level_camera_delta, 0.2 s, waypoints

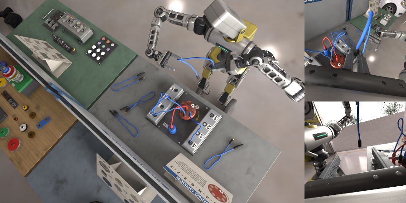R -36 1239 738, 85 -5 -52, -52 0 -85, 85. L 169 1023 566, -85 51 12, 14 0 99, 11. Base. Camera 1539, -15 92 35, 99 16 0

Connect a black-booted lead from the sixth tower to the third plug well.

R503500498500501500500 L500500500500500500489 B500500500
